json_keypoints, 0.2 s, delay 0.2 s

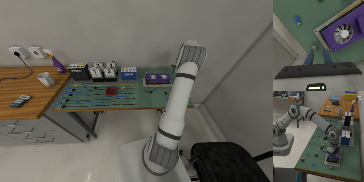R 586 -383 94, 0 0 -100, 64 77 0, 31. Camera 1 131 590, 67 -17 -72, -24 -97 0
{"arm": {"points": [585.5, -382.8, 213.9, 569.7, -402.7, 93.9, 602.5, -363.2, 94.0]}}

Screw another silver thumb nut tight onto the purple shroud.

{"arm": {"points": [578.3, -403.3, 166.6, 571.8, -428.6, 46.7, 584.5, -378.8, 46.6]}}
